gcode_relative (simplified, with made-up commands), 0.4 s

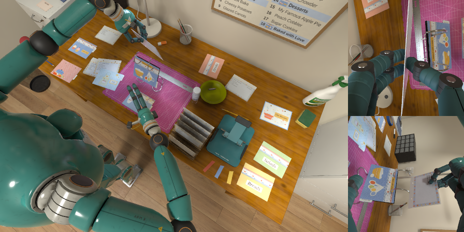R 390 -128 283, 46 88 -15, 17 8 98, 120, tips 0 -69 146, 12 68 147, -12 68 147. L 636 7 336, 32 -33 -89, -91 15 -38, 0, tips 0 7 145, 12 -6 147, -12 -6 147. Base. Camera 212 -457 948, 28 20 -94, 54 -84 -1

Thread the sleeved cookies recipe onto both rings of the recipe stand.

T1 G91 G1 X0.0 Y0.0 Z0.0 A0.0 B0.0 C0.0 S120.1
T2 G91 G1 X-4.3 Y15.3 Z-4.2 A0.0 B1.3 C2.5 S0.4
